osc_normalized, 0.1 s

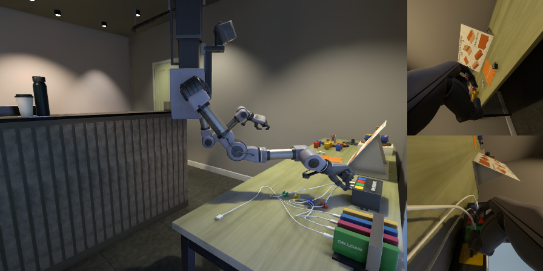R 732 -315 862, 59 -42 -69, 70 70 17, 4, tips 16 33 108, 22 58 109, 5 45 62, -12 43 56, -28 40 50. L 512 351 1029, 46 50 -73, -84 51 -18, 15, tips 15 -26 108, 23 -67 109, 5 -44 74, -11 -40 66, -27 -38 60. Base. Camera 131 -1194 1239, -5 99 -16, 100 5 0

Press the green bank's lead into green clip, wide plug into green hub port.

[0.000, 0.000, 0.000, 0.000, 0.000, 0.000, 1.00, 0.000, 0.000, 0.000, 0.000, 0.000, 0.000, 0.000, 0.000, 0.000, 0.000, 0.000, 0.000, 0.000, 0.000, 0.000, 0.000, 0.000, 0.000, 0.000, 0.000, 0.000, 0.69, 0.000, 0.000, 0.000, 0.000, 0.000, 0.000, 0.000, 0.000, 0.000, 0.000, 0.000, 0.000, 0.000, 0.000, 0.000, 0.000, 0.000, 0.000]
